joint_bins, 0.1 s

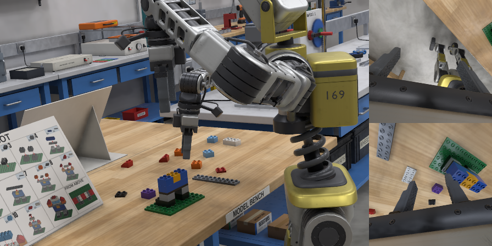R joints 69 59 -79 136 -111 89 66, 335 -189 127, 16 3 -99, -16 99 0, 54. L joints 127 69 -88 117 -59 115 -124, 311 290 380, 0 0 -100, 0 -100 0, 110. Torso joints 477. Base. Camera 144 1558 628, 10 -97 -23, -99 -9 -8

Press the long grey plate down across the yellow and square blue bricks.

124 134 127 128 128 127 136 126 128 128 128 128 128 128 128 255 128 128 128 128
